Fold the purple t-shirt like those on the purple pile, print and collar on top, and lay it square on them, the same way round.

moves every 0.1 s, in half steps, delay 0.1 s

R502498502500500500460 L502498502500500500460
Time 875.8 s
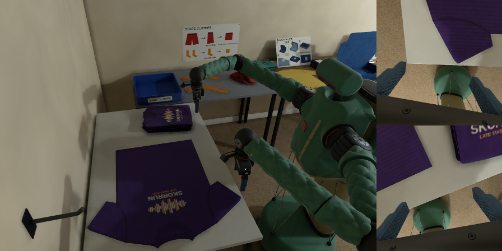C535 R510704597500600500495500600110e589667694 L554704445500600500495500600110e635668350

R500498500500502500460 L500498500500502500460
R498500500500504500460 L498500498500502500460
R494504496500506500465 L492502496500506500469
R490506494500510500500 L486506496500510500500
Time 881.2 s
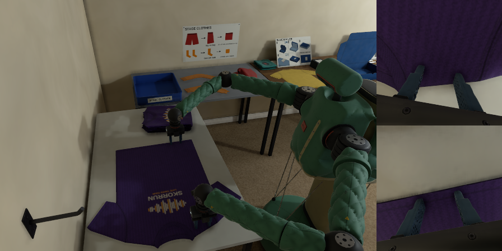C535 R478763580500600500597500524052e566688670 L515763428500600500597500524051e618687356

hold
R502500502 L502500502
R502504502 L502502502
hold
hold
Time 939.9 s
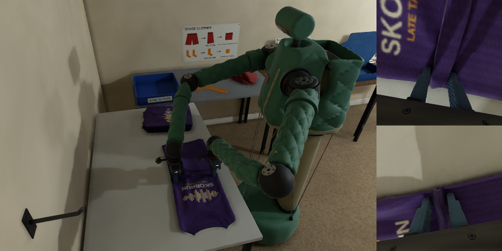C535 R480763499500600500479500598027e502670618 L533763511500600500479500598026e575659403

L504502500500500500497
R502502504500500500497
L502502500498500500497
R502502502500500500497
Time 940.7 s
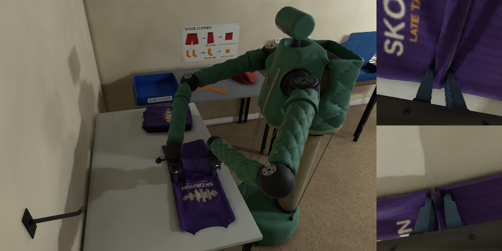C535 R480763499500600500479500598017e502670618 L533763511500600500479500598017e576659403

L502502502500500500497
R502502502500500500497
hold
R502502502500500500497
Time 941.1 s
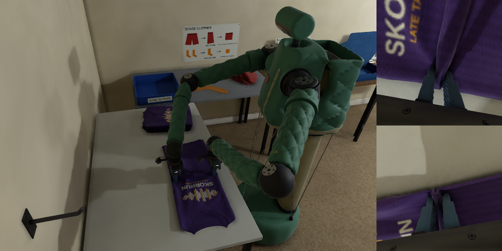C535 R480763499500600500479500598012e502670618 L533763511500600501479499598015e576659403

hold
R502502504500500500497
hold
hold
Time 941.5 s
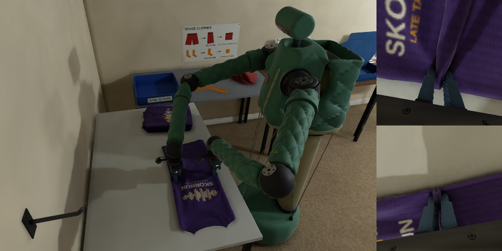C535 R480763499500600500479500598008e502670618 L533763511500600501479499598015e576659403

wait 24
R502502502500500500497 L504502500498500500493
R502502502500500500497
hold
R502502502500500500497
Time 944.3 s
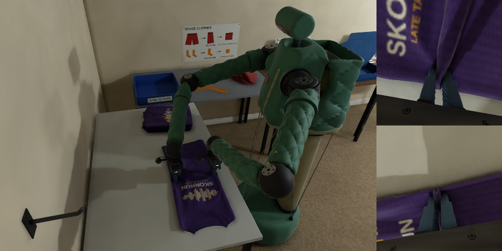C535 R480763499500600500479500598007e502670618 L533763511500600500479500598012e575659403

hold
L502502502500500500495
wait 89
R502498502 L502500500
R502494502 L502496500
R502490502 L502490502
R502482502 L504484502
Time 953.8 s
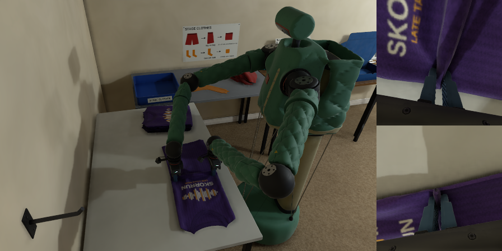C535 R480763499500600500479500598007e502670618 L533763510500600500479500598011e576659403

R502474504 L504478502
R502470504 L504472502
R504466502 L502466504
R504462500 L502464504e500482496
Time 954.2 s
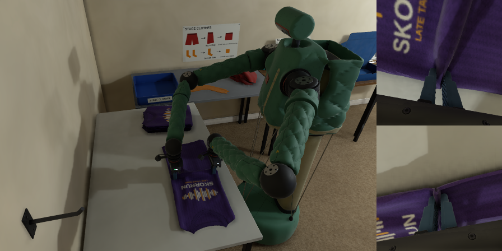C535 R480759499500600500479500598007e502668619 L534759510500600500479500598011e577657402

R502458500 L502458502e502480496
R500456502 L502454502e504478494
R502452502 L502452502
R502446502 L504448502
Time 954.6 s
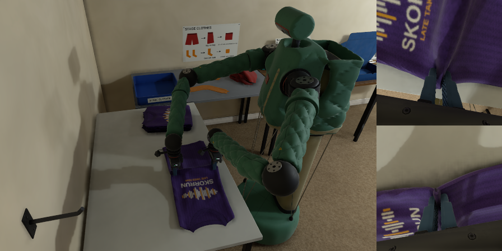C535 R480751499500600500479500598007e501663620 L534751511500600500479500598011e578653401

R502444502 L504446502
R500440502 L502442502
R502442502 L502442502
R502438502 L502440502
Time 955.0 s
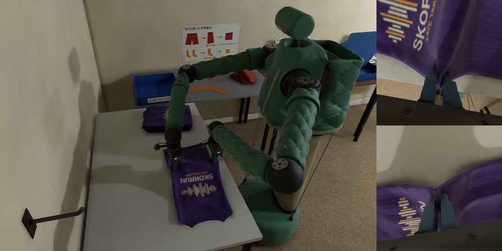C535 R480739499500600500479500598007e499657621 L534739511500600500479500598011e580649400

R502436502 L502438502e508472492
R502432502 L502434502
R502434502 L502434502
R502434502 L502432502
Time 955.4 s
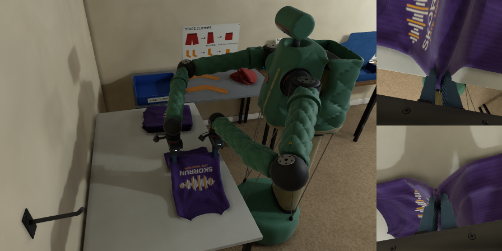C535 R480726499500600500479500598007e498650623 L534726510500600500479500598011e582644398

R502430502 L502430504
R502430502 L504430502
R502430502 L504432502
R502428502e500488490 L502430502e506472496
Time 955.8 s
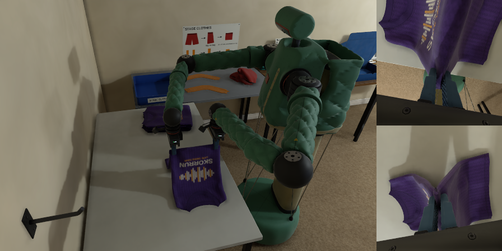C535 R480712499500600500479500598007e498643624 L534712510500600500479500598011e584639397

R504430502e500470490 L502430504
R502432502 L502432504
R500428502 L502432504
R502436504 L504436502
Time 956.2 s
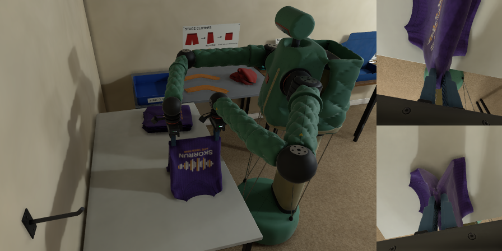C535 R480698499500600500479500598007e497635624 L534698511500600500479500598011e585633397

R502434502 L502436502
R502436502 L502436502
R502438502 L502438504
R504440502 L502440504
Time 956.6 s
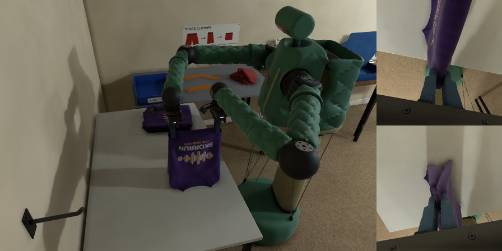C535 R480685499500600500479500598007e498628625 L534686510500600500479500598011e586629397

R504444502 L502444504
R502446504 L502448502e502482502
R502450504 L502450502e504480500
R502452502 L502452502
